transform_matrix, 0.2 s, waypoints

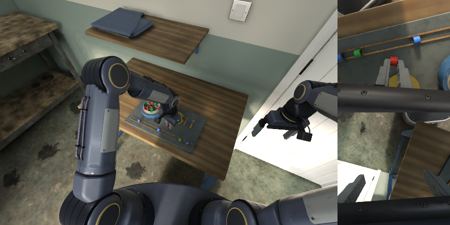R 367 -357 261, 0 0 -100, 0 100 0, 110. L 488 44 74, -1 0 -100, 64 77 0, 13. Base. Camera 46 6 785, 60 6 -80, 10 -100 0
right matrix: -1.000 0.000 -0.002 0.367 0.000 1.000 0.001 -0.357 0.002 0.001 -1.000 0.261; gripper: 0.110
left matrix: -0.768 0.641 -0.006 0.488 0.641 0.768 -0.001 0.044 0.004 -0.004 -1.000 0.074; gripper: 0.013
base: 0.000 0.000 0.000

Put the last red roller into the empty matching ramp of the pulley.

right matrix: -1.000 0.000 -0.001 0.367 0.000 1.000 0.000 -0.357 0.001 0.000 -1.000 0.261
left matrix: -0.286 0.958 0.002 0.554 0.958 0.286 0.002 0.091 0.001 0.002 -1.000 0.097; gripper: 0.009
